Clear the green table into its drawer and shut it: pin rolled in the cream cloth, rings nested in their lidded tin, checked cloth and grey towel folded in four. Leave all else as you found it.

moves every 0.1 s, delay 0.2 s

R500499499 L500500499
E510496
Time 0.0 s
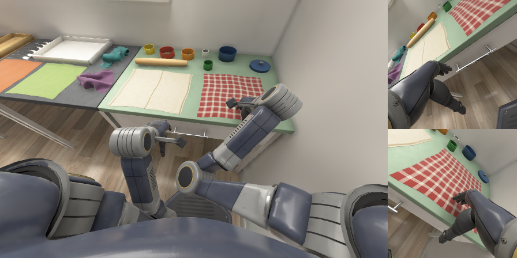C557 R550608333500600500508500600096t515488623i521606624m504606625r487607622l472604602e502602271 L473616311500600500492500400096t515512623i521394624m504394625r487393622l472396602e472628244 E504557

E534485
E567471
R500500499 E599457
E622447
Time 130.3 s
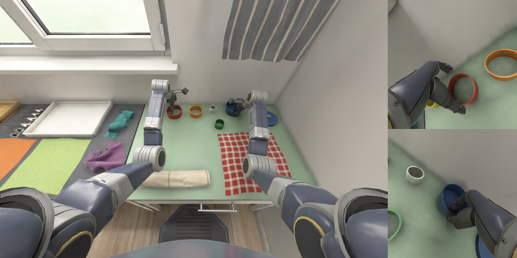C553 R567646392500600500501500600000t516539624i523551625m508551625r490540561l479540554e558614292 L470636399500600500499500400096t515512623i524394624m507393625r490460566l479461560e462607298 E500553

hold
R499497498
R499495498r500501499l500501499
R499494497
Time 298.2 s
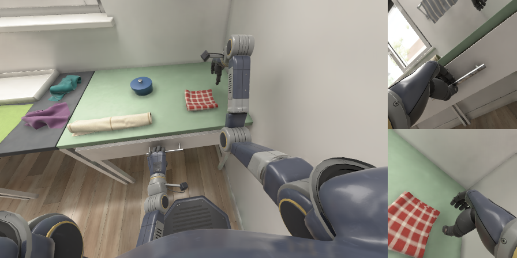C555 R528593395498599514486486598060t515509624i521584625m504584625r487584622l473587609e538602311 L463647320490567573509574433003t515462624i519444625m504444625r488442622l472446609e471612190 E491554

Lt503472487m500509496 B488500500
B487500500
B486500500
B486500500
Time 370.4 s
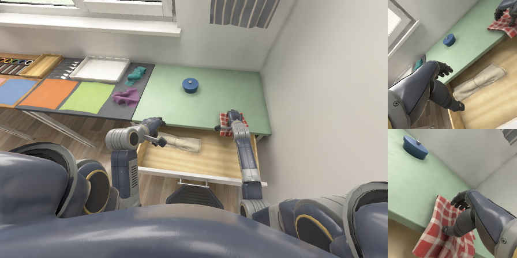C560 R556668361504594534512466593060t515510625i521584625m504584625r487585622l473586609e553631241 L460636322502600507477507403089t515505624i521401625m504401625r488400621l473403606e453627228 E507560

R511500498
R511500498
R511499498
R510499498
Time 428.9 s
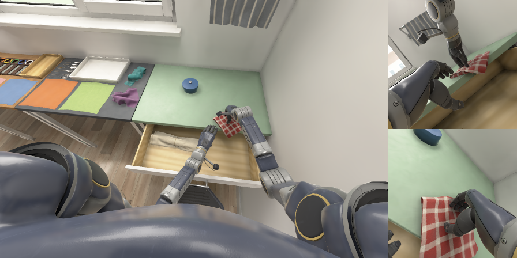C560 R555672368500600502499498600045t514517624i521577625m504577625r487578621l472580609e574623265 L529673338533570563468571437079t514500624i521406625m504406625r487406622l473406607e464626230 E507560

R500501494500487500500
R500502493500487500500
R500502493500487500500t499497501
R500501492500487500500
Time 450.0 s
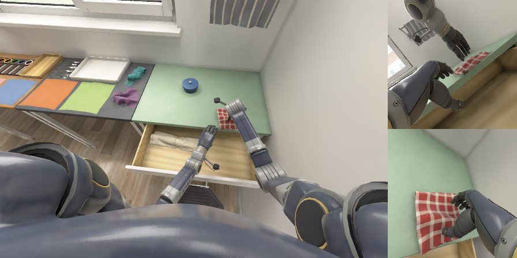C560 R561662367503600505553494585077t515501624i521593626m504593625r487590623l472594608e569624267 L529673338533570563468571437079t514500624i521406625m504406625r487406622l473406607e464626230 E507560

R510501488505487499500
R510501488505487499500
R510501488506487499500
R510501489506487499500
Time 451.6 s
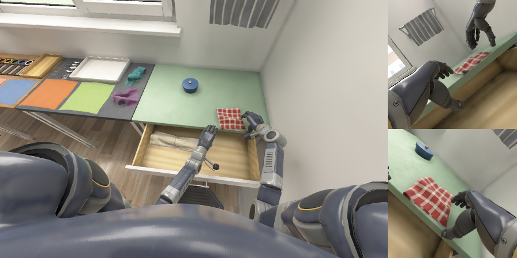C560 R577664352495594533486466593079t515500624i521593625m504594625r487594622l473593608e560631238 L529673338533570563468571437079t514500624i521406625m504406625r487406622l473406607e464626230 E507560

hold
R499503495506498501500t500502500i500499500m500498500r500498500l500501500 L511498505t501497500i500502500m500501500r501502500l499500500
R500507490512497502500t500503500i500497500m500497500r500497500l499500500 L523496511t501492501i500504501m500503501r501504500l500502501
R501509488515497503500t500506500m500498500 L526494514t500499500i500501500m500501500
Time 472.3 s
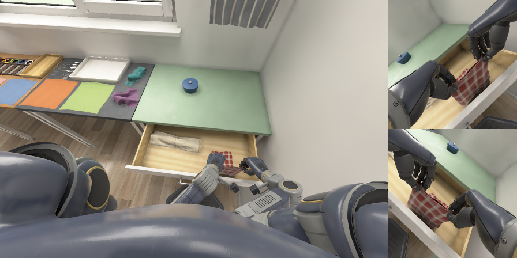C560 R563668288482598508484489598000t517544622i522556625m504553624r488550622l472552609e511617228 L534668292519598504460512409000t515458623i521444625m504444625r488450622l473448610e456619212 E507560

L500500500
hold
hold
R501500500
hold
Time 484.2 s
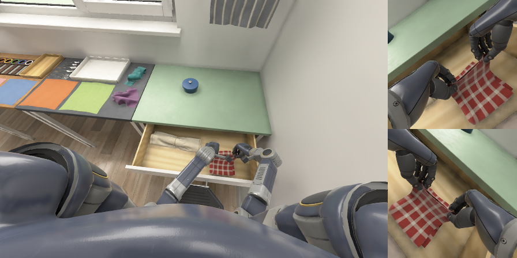C560 R564691313480597486474508596000t516544622i521556625m504553624r488550622l472552609e542630232 L534691314518597486469492405000t515458623i521444625m504444625r488450622l473448610e467627237 E507560

R500513511498500500500 L500512511498500500500
R500513511498500500500 L500512510498500500500
R500512510498500500500 L500512509498500500500
R500511509498500500500 L499512508498500500500
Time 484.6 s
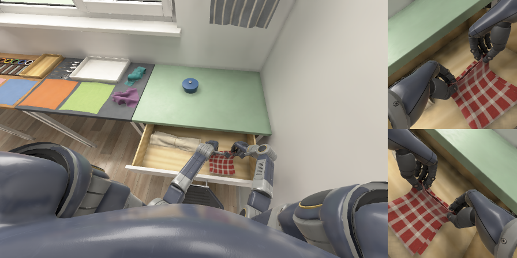C560 R564698318480596482474512596000t516544622i521556625m504553624r488550622l472552609e553631235 L534698320518597481469488406000t515458623i521444625m504444625r488450622l473448610e475626242 E507560

R500510507 L499510506
R500510504499501500500 L499508504
R500509503 L500508503499500500500
R500508503499500500500 L500508502
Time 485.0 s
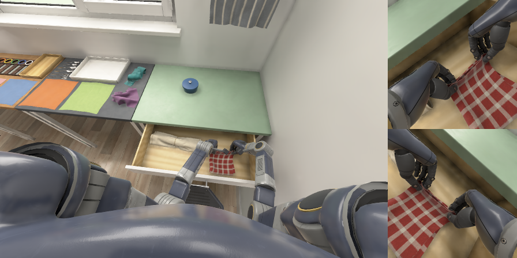C560 R564703322480596479474515595000t516544622i521556625m504553624r488550622l472552609e560631238 L534703323518596479469485406000t515458623i521444625m504444625r488450622l473448610e479624245 E507560

L499505501
R500501500 L499501500
hold
hold
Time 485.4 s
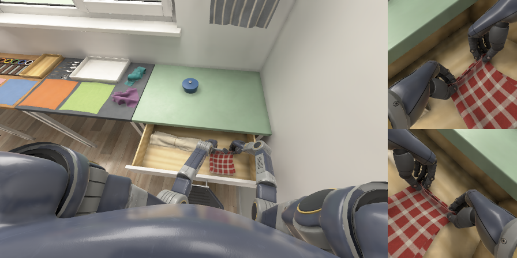C560 R564706323480595478474517595000t516544622i521556625m504553624r488550622l472552609e562631240 L534706324518596478469484406000t515458623i521444625m504444625r488450622l473448610e481624247 E507560

hold
R498499498503500499500 L498500497502499499500
R497498497505500499500t501512495 L498500495504499499500
R498498498505500500500t500508497i499492497m500499499r500502500l500502500 L498499497504500500500t501490496i500507497m500504498r500499500l500498500
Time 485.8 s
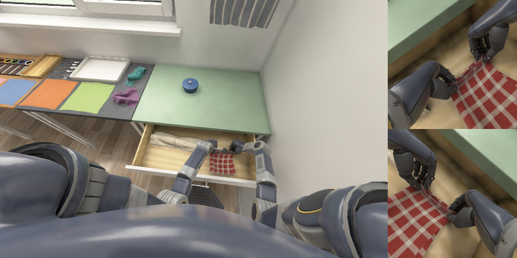C560 R564706323480596479474516595000t516544622i521556625m504553624r488550622l472552609e561631239 L534705324518596478469485406000t515458623i521444625m504444625r488450622l473448610e480624246 E507560

R498499500503500500500t499498500i500499499m500504500r500507500l500506500 L499499500503500500500t500500499i500501499m500499499r499494500l499493500
R499500501502500500500t499491502i500503500m500507501r500508500l500509500 L500500502t500507501i500497500m500497500r500492500l498490500
R499500502502500500500t499490502i500503500m500507501r500508500l500508500 L500500502502500500500t500509501i500495500m500495500r500491500l501494500
R500499502502500500500t499489502i500506500m500507501r500507500l500507500 L500499503503500500500t500510502i500494501m500494501r500493500l500494500
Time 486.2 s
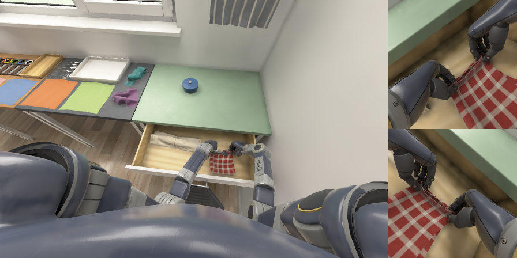C560 R563706323480597484474510596000t516542623i521557625m504554624r488554622l472555609e558631238 L534706323518597483470490405001t515459623i521444625m504443625r487447622l472444610e479625245 E507560

R499499501503500500500t500494500i500504500l500505500 L500500502503500500500t500506501r500494500l501495500
R499499501503500500500t500495500i500505500m500504500r500505500l500505500 L500500501502500499500t500504500i500496500m500496500r500495500l500494500
R498500501502500500500 L500499502502500499500t500503500i500497500
R499500502502500499500t500496500i500504500m500504500r500505500l500505500 L500499502502500500500t500504500i500496500m500496500r500496500l500496500
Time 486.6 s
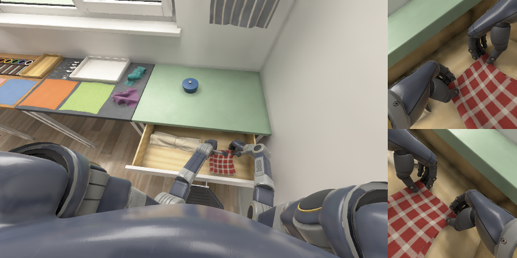C560 R563706324480597488474507596016t515531624i521562625m504562625r488562622l472564609e557631237 L534706325518597487470493405016t515469625i521438626m504437626r488437622l472436610e479625245 E507560

R499500502503500499500i500503500m500504500 L500500502502500500500i500497500l500497500
R499499502503500500500t500495500i500504500m500505500r500505500l500505500 L500500502503500500500t500504500i500495500m500496500r500495500l500495500
R499498501i500503500 L499498502503500500500i500497500r500497500l500497500
R499491497501500500500t500497500i500503500m500503500r500503500l500503500 L499491499t500503500i500497500m500497500r500497500l500497500e494502496
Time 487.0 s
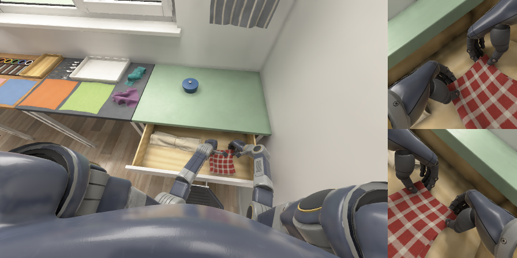C560 R563706325481598491474504597024t515528624i521566625m504566625r488567622l472569609e557631237 L534706326519598489470495405024t515473624i521434626m504434625r488433622l472432610e479625245 E507560

R499482494t500497500i500503500m500502500r500502500l500502500 L498483496t500503500i500498500m500497500r500498500l500497500e490503493
R499478493r500502500 L498479494i500498500r500498500e490503491
R500478492t500498500i500502500m500502500r500502500l500502500 L498479494t500503500i500498500m500498500r500498500e491502492
R500479492 L497479495t500502500
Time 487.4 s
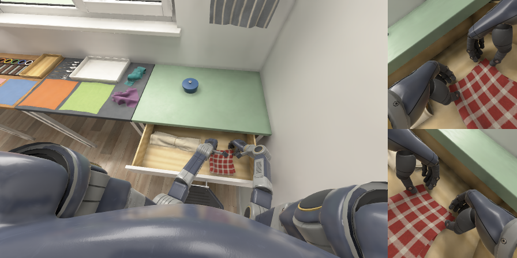C560 R563701324481598493474502597032t515523624i521570625m504571625r488571622l472573609e552631235 L534701326519598492470498405032t515476624i521430626m504429625r488429622l472427610e476626242 E507560

R500479493500500500500t500496500i500504500m500504500r500504500l500504500 L497478496t500504500i500497500m500497500r500497500l500497500
R502475494503503498500 L495476497502499502500i500496500m500496500r500496500l500496500
R504471494505506495500t501496500i500503500m500503500r500503500l501504500 L491472497505499504500t500503500
R505469494506507494500t501496500i500504500m500504500r500504500l501504500e468495493 L489470498506498505500t500504500i500496500m500496500r500496500l500496500
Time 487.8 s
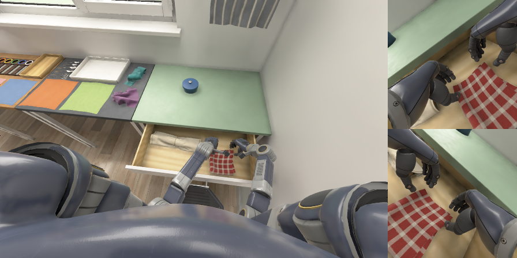C560 R563693322481598493474502597036t514521624i521573625m504573625r488573622l472575609e548631233 L533693324519598492470498405036t515479624i521428626m504428625r488427622l472425610e473626240 E507560

R505469494506507494500t500496500 L489469498506498506500
R505469495506507494500t500495500i500505500m500505500r500505500l500505500 L490470498505498506500t500506500i500495500m500495500r500495500l500495500e493500494
R506470495506507494500r500503500l500503500 L490470499505499506500t500503500i500497500m500497500r500497500l500497499
R506470494506508494500t500494500i500506500m500506500r500506500l500506500 L490470499506499505500t500506500i500494500m500494500r500494500l500494499
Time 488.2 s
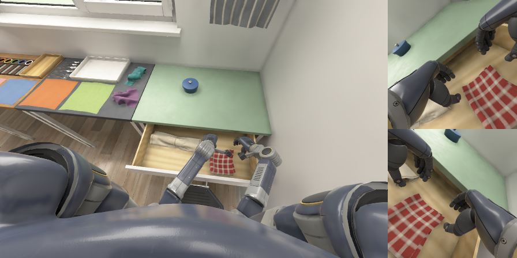C560 R567678320490599505485494599047t515516624i521578625m504578625r488579622l473580609e532627230 L529678324511599502473505404046t515484624i521423626m504422625r488422622l472420610e468627235 E507560

R505472494506507494500m500504500r500504500l500504500 L491473498505498505500
R502482496504504497500 L494483498503499503500l501497500
hold
R500500500500500500500
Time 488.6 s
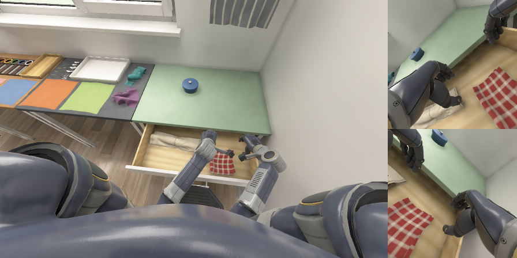C560 R569666318499599514495486599059t515510624i521584625m504584625r488584622l473587609e524624227 L525667324504599509474510404058t514490624i521417626m503416625r487416622l472414609e467627233 E507560

L500500500
hold
R499499499
R499490502500501500500 L497494500t501503500i500497500m501498500r500498500
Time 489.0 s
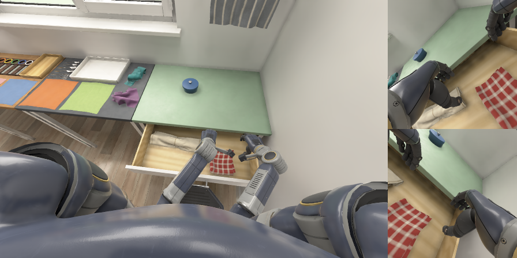C560 R569666318499599514495486599060t515509624i521584625m504584625r488584622l473587609e524624227 L524666324503599510474510404059t514490624i521416626m503416625r487415622l473413609e466627233 E507560

R500475507501502500500 L491484503500499501500
R501464510501503500500e511506506 L487477506500498501500t500505500i500496500m500496500r500495500l500498500
R501460511501504500500 L486475506t500503500i500497500
R501461511502504500500 L486475506500499500500t500504500i500496500m500495500r500495500l500497500
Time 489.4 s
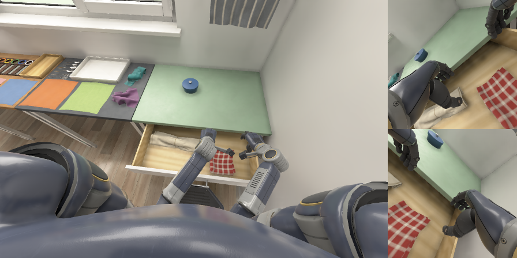C560 R570661320500599515497485599060t515509624i521584625m504584625r488584622l473587609e526625227 L523663325503599510475510404063t515492624i521414626m504414625r487414622l473414609e467626233 E507560

R501462512502503500500 L486475506499498500500
R502464513501503500500 L486475505t500504500i500496500m500495500r500496500l500495498
R502467514502503500500 L486476506500499500500m500497500l500495498
R503470514502502500500 L485477507500498501500t500505500i500495500m500496500r500496500l499494497
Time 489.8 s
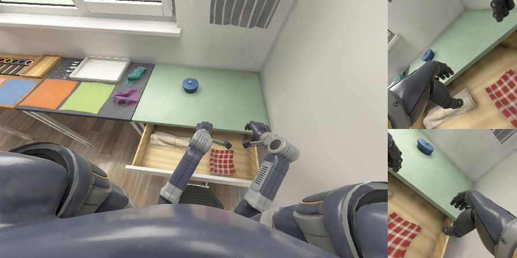C560 R570642326501599517503483599060t515509624i521584625m504584625r488584622l473587609e541630231 L516651328502600509477509403073t515497624i521409626m504409625r487408622l473410609e472625234 E507560

R503472515502502500500 L484477508500498500500m500497500r500497500
R503473516502502500500 L483478508501499500500t500505500i500495500m500495500r500495500l499494497
R503474517503502500500 L482479509502499500500e507499509
R503475517503502500500 L482479509502498500500t500505500i500496500m500495500r500495500l499493497
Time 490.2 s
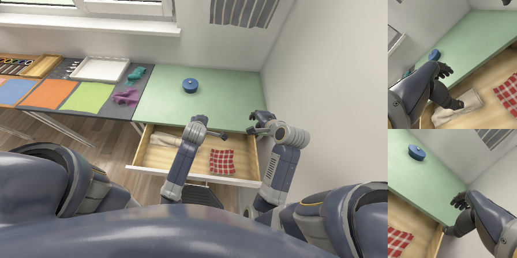C560 R572629333502598519506481598060t515509624i521584625m504584625r488584622l473587609e562631238 L509641332502600509479509403083t515502624i521404626m504404625r487404622l473407608e477624236 E507560

R503475516502502500500e540489523 L480480509
R503475516502502500500e537486524 L481481509501499499500t500504499i500496499m500495500r500495500l499493497
R503475516502502500500 L481480510502498499500r500497500l500496498
R503474516502502500500 L481480510502498500500t500504499i500496499m500495500r500495500l500496498
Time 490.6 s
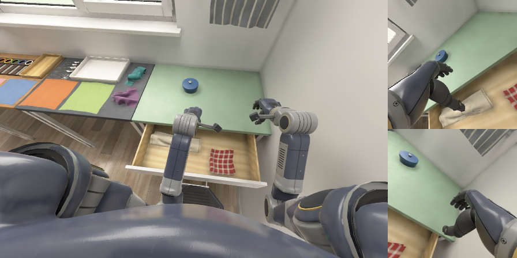C560 R574619340503597522509477597060t515509624i521584625m504584625r488584622l473587609e579626248 L502632336502599511481511402094t515508624i521399626m504399626r487398622l472400605e482623240 E507560

R503474516503502500500 L481480510502499500500i500497499
R502480512 L485485507501499500500
R500490505 L492493502
R499497500 L497498499
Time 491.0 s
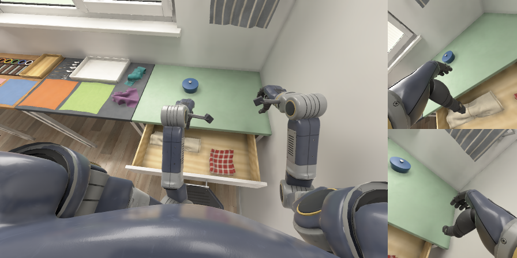C560 R575609347503597525512475596060t515509624i521584625m504584625r488584622l473587609e587621256 L495625340502599513483514402096t515511623i521394624m504394626r487393622l472396603e486621245 E507560

hold
hold
hold
hold
